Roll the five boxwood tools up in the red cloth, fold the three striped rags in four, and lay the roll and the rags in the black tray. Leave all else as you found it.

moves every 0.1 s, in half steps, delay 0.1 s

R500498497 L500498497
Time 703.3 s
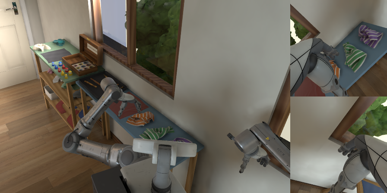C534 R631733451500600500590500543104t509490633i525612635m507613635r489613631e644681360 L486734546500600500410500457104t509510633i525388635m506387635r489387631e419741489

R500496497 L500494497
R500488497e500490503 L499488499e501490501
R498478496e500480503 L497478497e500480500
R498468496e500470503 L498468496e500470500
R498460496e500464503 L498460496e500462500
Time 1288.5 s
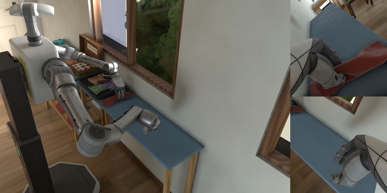C534 R513750526479597515556500583030t515527634i526574636m507574635r489543571e455680432 L461778653500600500438500579011t516466634i526438636m507437636r489455564e363705686

Lt501492498
Lt501492498
Lt501492498
Lt501492498
L497498500t501492498
Lt501492498
L497496500t501492498
Lt501493498
L499494501t501493498
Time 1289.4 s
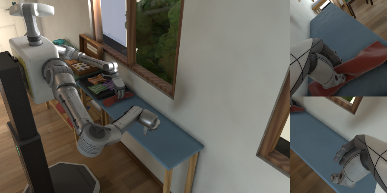C534 R513750526479597515556500583030t515527634i526574636m507574635r489543571e455680432 L461778653500600500438500579011t516465634i526438636m507438635r489455564e363705686

Lt501493498
L497494500t500493499
Lt500493499
L497494500t501493498
Lt501491497i499505498m499505498r500500499
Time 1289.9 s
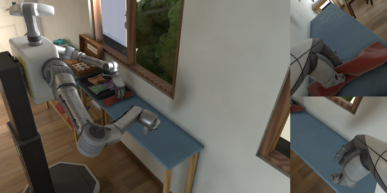C534 R513750526479597515556500583030t515527634i526574636m507574635r489543571e455680432 L461777653500600500438500579010t516465634i526439636m507438635r489455564e363704686

L497494500t501490497m499506498
Lt501493499i499504499m500505499r500500498
L499494501r500500499
Lt501493498m500504498r500500501
L499494499t501491498i499505499m499505498
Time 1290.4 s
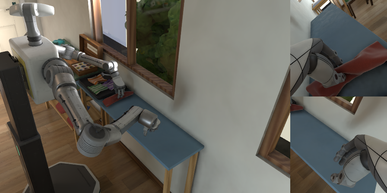C534 R513750526479597515556500583030t515527634i526574636m507574635r489543571e455680432 L461776654500600500438500579008t516464634i526440636m507439636r489455563e363704686

L499494499t500499500i500501500m500502499r500502509
L497494500i500505500m500501500
L497494500i500506500
Li500507499r500500501
L497496500t501496499i499504499m500502499
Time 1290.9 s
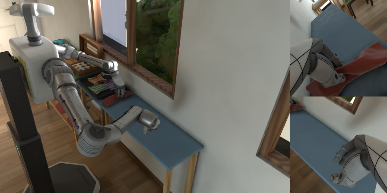C534 R513750526479597515556500583030t515527634i526574636m507574635r489543571e455680432 L461775654500600500438500579008t516465635i527443637m507440636r489457572e363704687

L497496500t501491498i498504498m500505498r500500499
Lt501487496i498505497m499506497r500500497
Lt502485496i498506497m499506497r500500497
Lt501487496r500500497
Lt501488497r500500497
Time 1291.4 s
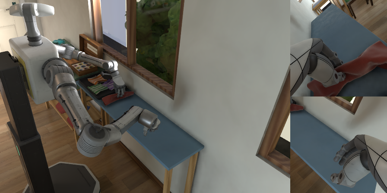C534 R513750526479597515556500583030t515527634i526574636m507574635r489543571e455680432 L461775654500600500438500579002t517462634i526444635m506442635r489457569e363703687

Lt501488497r500500497
Lt501488497r500500497
Lt501488496i498507498m500505498r500499497
Lt501488496r500499497
Lt501488496r500499497
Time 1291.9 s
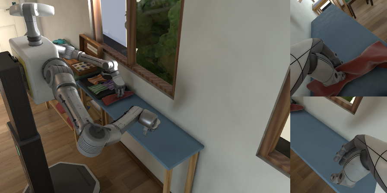C534 R513750526479597515556500583030t515527634i526574636m507574635r489543571e455680432 L461775654500600500438500579002t517461634i526443636m507442635r489456564e363703687

Lt501489496i498509497r500499498
Lt501488496r500499498
Lt501488497r500499499
Lt501488497r500498499
Lt501488496
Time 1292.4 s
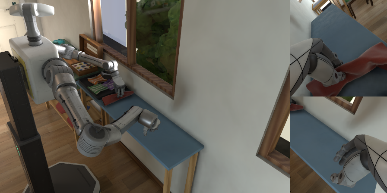C534 R513750526479597515556500583030t515527634i526574636m507574635r489543571e455680432 L461775654500600500438500579002t517461634i526444636m507443635r489454561e363703687

Lt501487496m499506498
Lt501487496
Lt501487496
Lt501487496
Lt501487496
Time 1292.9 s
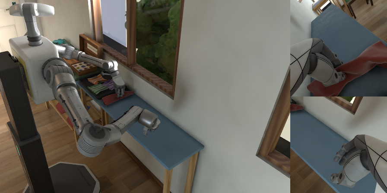C534 R513750526479597515556500583030t515527634i526574636m507574635r489543571e455680432 L461775654500600500438500579001t517461634i526444636m506443635r489453560e363703687

Lt501487496
Lt501487496
Lt501487496
Lt501487496
Lt501487496
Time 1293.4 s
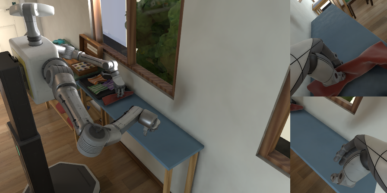C534 R513750526479597515556500583030t515527634i526574636m507574635r489543571e455680432 L461775654500600500438500579001t517461634i526444636m506443635r489453560e363703687

Lt501487496
Lt501487496
L497496500t501487496
L497494500t501487496
L497492500t501487496
L497490500t501487496
L497486500t501487496
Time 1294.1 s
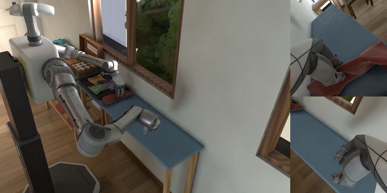C534 R513750526479597515556500583030t515527634i526574636m507574635r489543571e455680432 L461774653500600500438500579001t517461634i526444636m506443635r489453560e363703687

L496486502t501487496
L496486502t501487496
L496484502t501487496
L497482503t501487496
L497482503t501487496
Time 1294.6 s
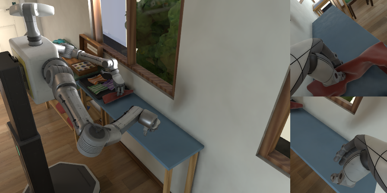C534 R513750526479597515556500583030t515527634i526574636m507574635r489543571e455680432 L460771654500600500438500579001t517461634i526444636m506443635r489453560e362702688

L496480504t501487496
L495478503t501487496
L496478502t501487496
L496480502t501487496
L497482503t501487496
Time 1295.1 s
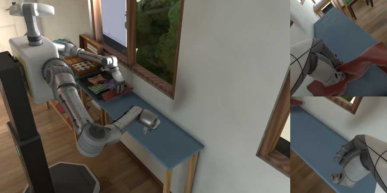C534 R513750526479597515556500583030t515527634i526574636m507574635r489543571e455680432 L460766654500600500438500579001t517461634i526444636m506443635r489453560e361699690

L497484503t501487496
L497486503t501487496
L496490502t501487496
Lt501487496
Lt501487496
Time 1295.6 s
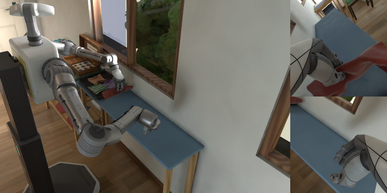C534 R513750526479597515556500583030t515527634i526574636m507574635r489543571e455680432 L460763655500600500438500579001t517461634i526444636m506443635r489453560e361698691

Lt501487496
Lt501487496
Lt501487496
Lt501487496
Lt501487496
Lt501487496
L495498506t501487496
L491498510t501487496
L487498518t501487496
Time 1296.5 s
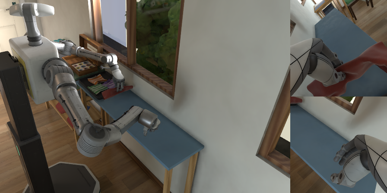C534 R513750526479597515556500583030t515527634i526574636m507574635r489543571e455680432 L460763655500600500438500579001t517461634i526444636m506443635r489453560e361698691

L484496521t501487496
L482496527t501487496
L480498528t501487496
L480498528t501487496
L480498525t501487496
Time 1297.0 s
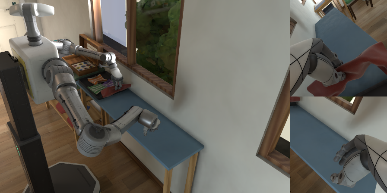C534 R513750526479597515556500583030t515527634i526574636m507574635r489543571e455680432 L456763661500600500438500579001t517461634i526444636m506444635r489453560e357696692

L480500525t501487496
L482502524t501487496
L483502522t501487496e492490506
L483502522t501487496
L483504522t501487496
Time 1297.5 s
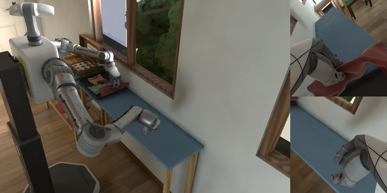C534 R513750526479597515556500583030t515527634i526574636m507574635r489543571e455680432 L452763667500600500438500579001t517461634i526444636m506444635r489453560e353695694

L484506521t501487496
L487506518t501487496
L487506515t501487496
L487508512t501487496
L489510512t501487496
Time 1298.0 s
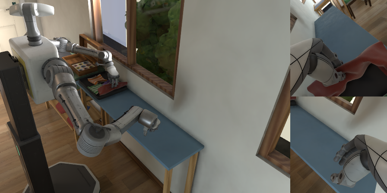C534 R513750526479597515556500583030t515527634i526574636m507574635r489543571e455680432 L448765672500600500438500579001t517461634i526445636m506444635r489453560e350694695

L491510510t501487496
L491510508t501487496
L492510506t501487496
L495506503t501487496
Lt501487496
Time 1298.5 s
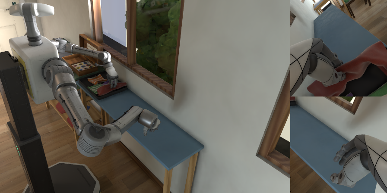C534 R513750526479597515556500583030t515527634i526574636m507574635r489543571e455680432 L446768675500600500438500579001t517461634i526445636m506444635r489453560e348695694

Lt501487496
Lt501487496
Lt501487496
L497498500t501487496
L496500502t501487496
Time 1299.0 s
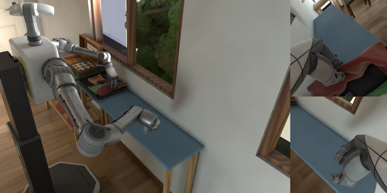C534 R513750526479597515556500583030t515527634i526574636m507574635r489543571e455680432 L446769675500600500438500579001t517461634i526445636m506444635r489453560e348695694

L495502503t501487496
L495504506t501487496
L493506507t501487496
L492508506t501487496
L492508506t501487496
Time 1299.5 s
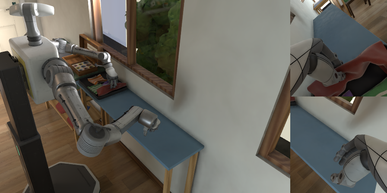C534 R513750526479597515556500583030t515527634i526574636m507574635r489543571e455680432 L446770676500600500438500579001t517461634i526445636m506444635r489453560e348696694

L493508505t501487496
L495508503t501487496
L496510502t501487496
L496512502t501487496
L496512502t501487496
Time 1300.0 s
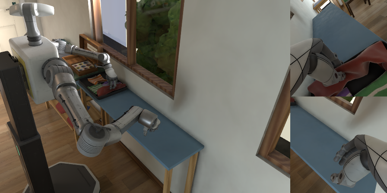C534 R513750526479597515556500583030t515527634i526574636m507574635r489543571e455680432 L445772677500600500438500579001t517461634i526445636m506444635r489453560e348697694

L496510502t501487496
L496506502t501487496
L497504500t501487496
Lt501487496
Lt501487496
